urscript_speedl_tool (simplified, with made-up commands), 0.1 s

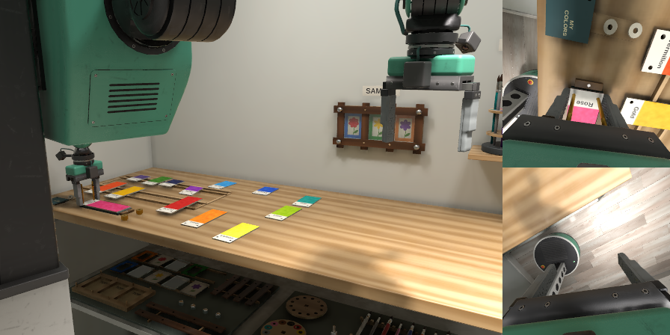R 260 103 642, 0 100 0, 66 0 -75, 110. L -544 403 1351, 1 100 1, 51 -1 86, 57. Base. Camera 424, 0 22 98, 100 1 0

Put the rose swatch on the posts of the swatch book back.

right: speedl(in_tool([0.000, 0.000, 0.000, 0.00, 0.00, 0.00]), a=5)
right: rq_move(0)
left: speedl(in_tool([0.000, 0.000, 0.000, 0.00, 0.00, 0.00]), a=5)
left: rq_move(99)
set_base([0.000, 0.000, 0.00])
